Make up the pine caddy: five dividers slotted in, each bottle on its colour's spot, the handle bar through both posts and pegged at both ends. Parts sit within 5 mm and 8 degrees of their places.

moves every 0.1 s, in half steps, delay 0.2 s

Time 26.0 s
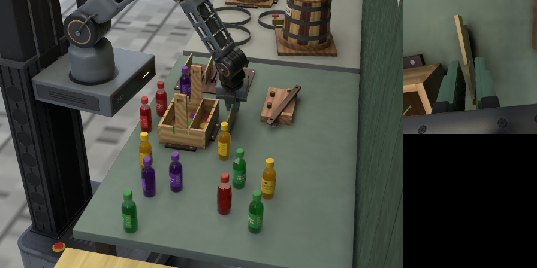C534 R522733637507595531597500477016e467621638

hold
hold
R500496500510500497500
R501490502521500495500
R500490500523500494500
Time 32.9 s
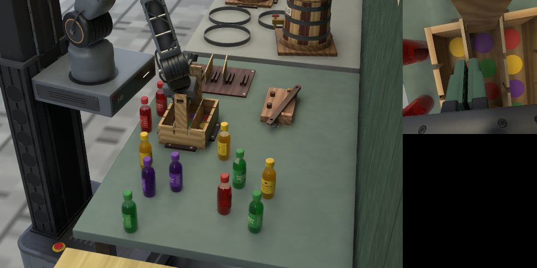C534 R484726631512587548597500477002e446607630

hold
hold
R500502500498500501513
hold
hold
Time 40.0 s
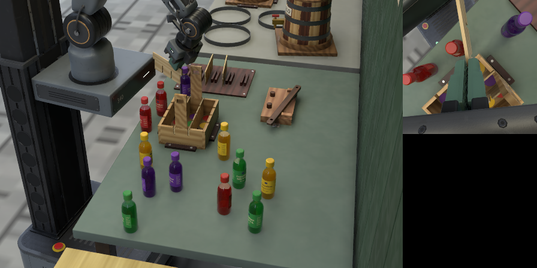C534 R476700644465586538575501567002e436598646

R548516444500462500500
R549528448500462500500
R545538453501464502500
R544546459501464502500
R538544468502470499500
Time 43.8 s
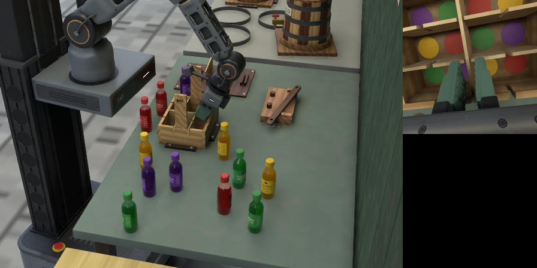C534 R496730620455589510523501597015e466621634

R512456514499510498500
R525470529500518497507
R537482545500528497500
R543492558498534497500
R541498564498536497500
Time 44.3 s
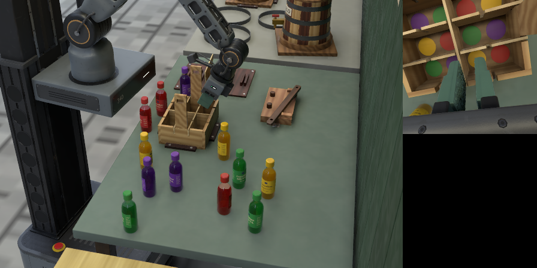C534 R500720624458590514533500594015e463617637

R536498568499538496500
R530496570499538496500
R525498570498538497500
R522498573498538497500
R516498574498538497500
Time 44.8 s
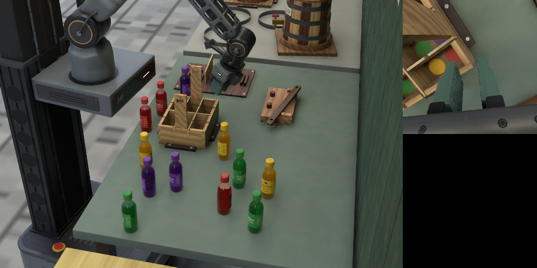C534 R510719643468591526564500577022e465617643

R511498573498538497500
R511496573498536497500
R509498575496536498500
R506498574496538498500
R505498573496538498500
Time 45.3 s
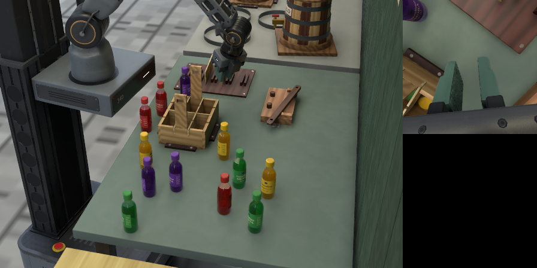C534 R514719664481593532587500549022e463614651

R505498573496536498500
R506496574496538498500
R508496573496538498500
R511498571497536500500
R510498569497536500500
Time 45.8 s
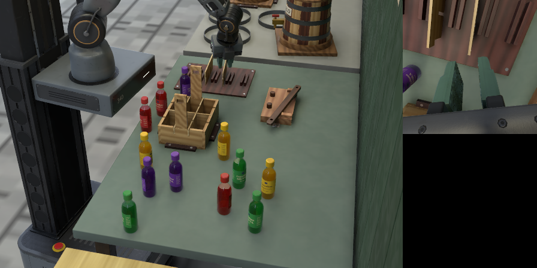C534 R516718685495595532599500515022e459611661

R510498559497530500500
R510496542497522500500
R506498523500512500500
R500500507500504500500
hold
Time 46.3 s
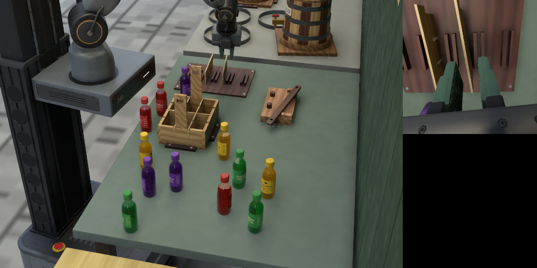C534 R518718700504595529599500488022e458611669

hold
hold
hold
R500500497
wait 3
R494514487512500499500
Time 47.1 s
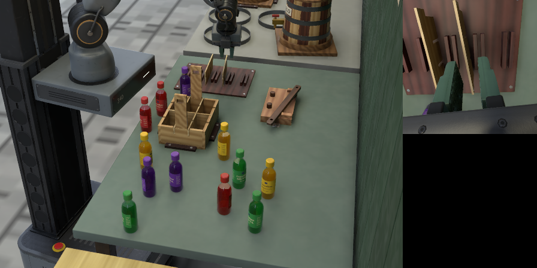C534 R518718701504595529599500487022e458611669

R487526475523500498500
R488530469525500497500
R489532474522500497500
R492536486515500497500
R497536495
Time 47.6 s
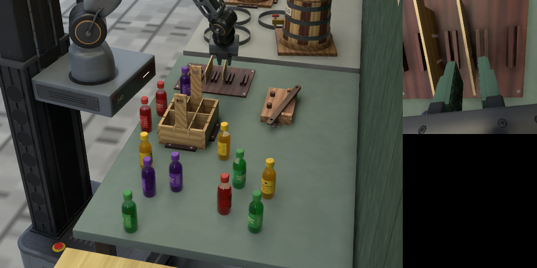C534 R516723696505590544599500487022e460612665

R500522500
R500506500
hold
R500500500500500500478
R500500500
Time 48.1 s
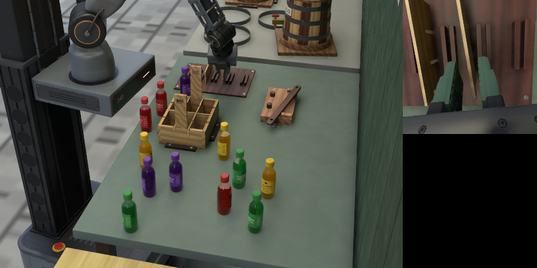C534 R516729694507587548599500487022e465616663

hold
hold
hold
hold
hold
hold
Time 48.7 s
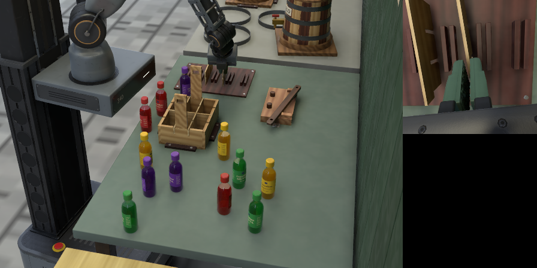C534 R516729694507587548599500487006e465616663

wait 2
R500480500
R499456498500498500500
R496430491500488500500
R494412477500478500500
R491408463501470502500
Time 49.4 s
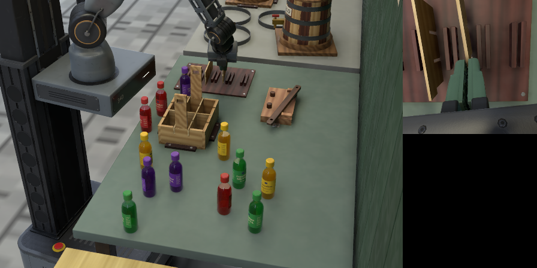C534 R515724694506587548599500487002e462613663

R487418450503466500500
R485428437503462500500
R482436427501462502500
R480440421501462502500
R480442421501462502500
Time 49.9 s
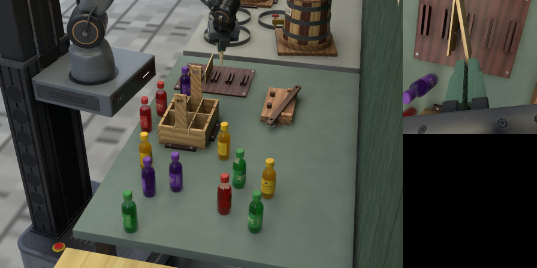C534 R512701683493587549599499516002e450604657

R480442421501462502500
R481442418501460502500
R480446416501460502500
R480456416502462503500
R479472412502462503500
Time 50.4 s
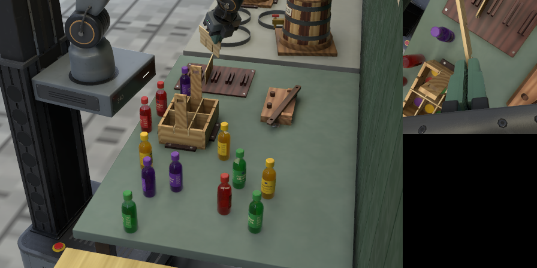C534 R507685660475587543587500549002e445602650

R480492409501462502500
R482516422501462502500
R487540440501464502500
R492570464501462502500
R495592479501462502500
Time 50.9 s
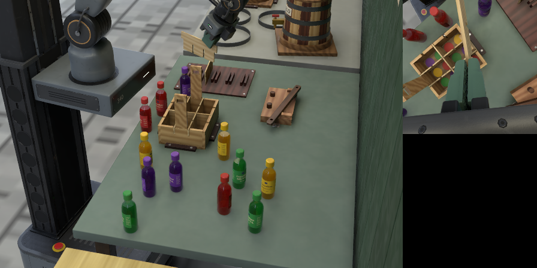C534 R501679637460586533564500577002e447603644

R496598491501462502500
R497596492500464500500
R498580494500470500500
R498558494500478500500
R499530498500488500500
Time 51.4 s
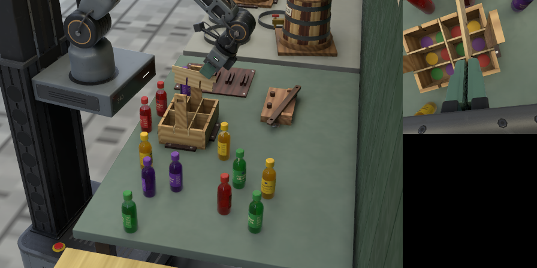C534 R499703631450585517533501594002e458612641

hold
R500500500
hold
hold
R500508500
R500516500
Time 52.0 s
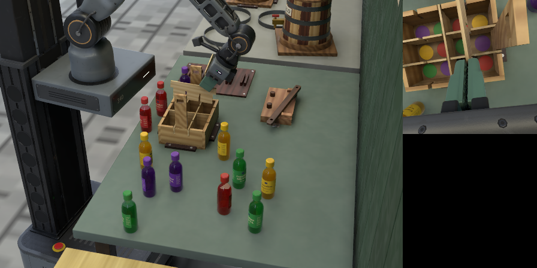C534 R499711630448584512523501597002e462615641

R500522500
R500524500
R500532500
R500536500
R502526499
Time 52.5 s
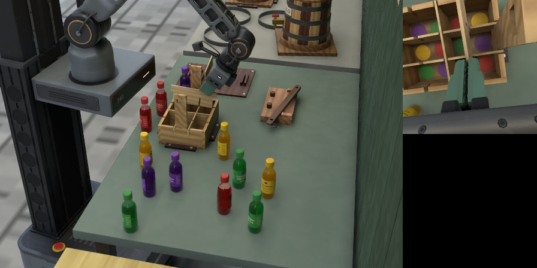C534 R499716630448584512523501597002e464617641

R503514498499500498500
R502510499498500494500
R497514500497500490500
R496522501497500490500
R496530501497500492500
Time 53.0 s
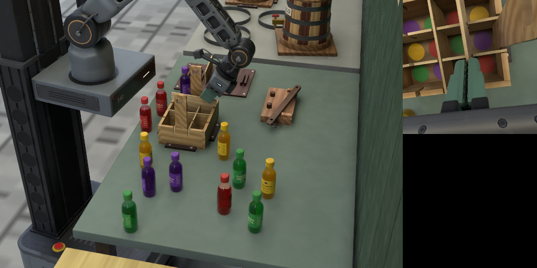C534 R500721630448584512524501597002e467620640

R497534500498500494500
R497532500498500494500
R497520500498500494500
hold
hold
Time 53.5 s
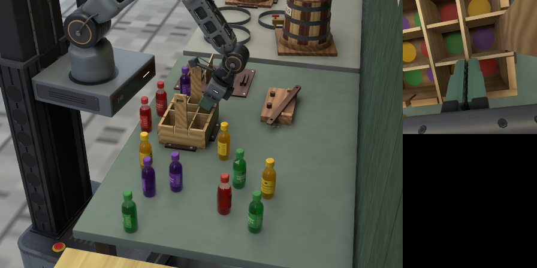C534 R499729630454588511524501597002e468621639

R500506500499500498513
hold
hold
hold
hold
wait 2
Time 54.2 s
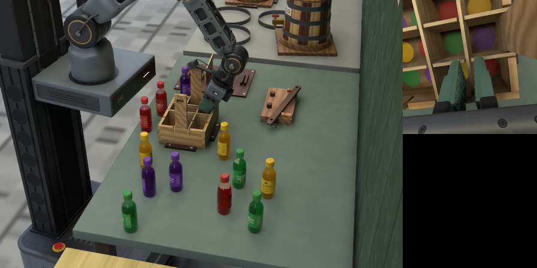C534 R499730630455589510524501597014e468621639

hold
R500474500
R501452502500498500500
R509454513502490499500
R521468527500482497507
R532482538499472498500
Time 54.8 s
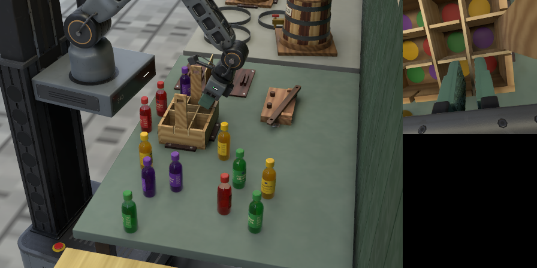C534 R499725630455589510523501597015e465618640

R538494549500466497500
R539498555499462496500
R536498558499462496500
R532498558502464496500
R530500560502464496500
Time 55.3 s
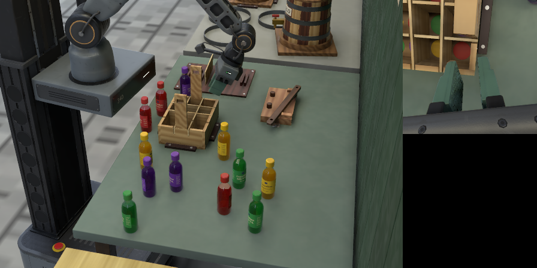C534 R507720642457590497496501600022e467618650

R524500561502462496500
R519498565502462496500
R513498567502464496500
R509498565502464496500
R503496567502462496500
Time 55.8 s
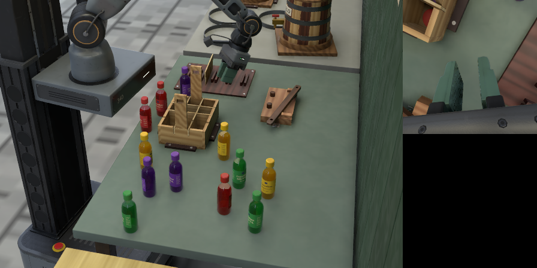C534 R515719659463592484460500592022e468619661

R498496566502464496500
R490498566502464496500
R488498565505464497500
R482498564505462497500
R477498561503462498500
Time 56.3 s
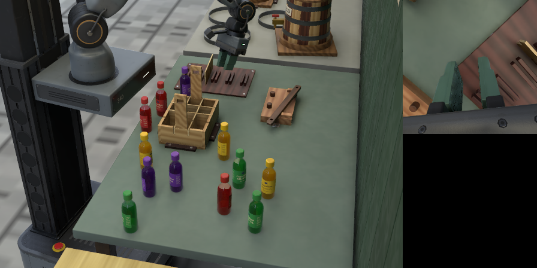C534 R516719676473593475433501575022e465618672

R472498561503464498500
R468498559504464499500
R465498557504462499500
R465498554504464499500
R468500545503470500500
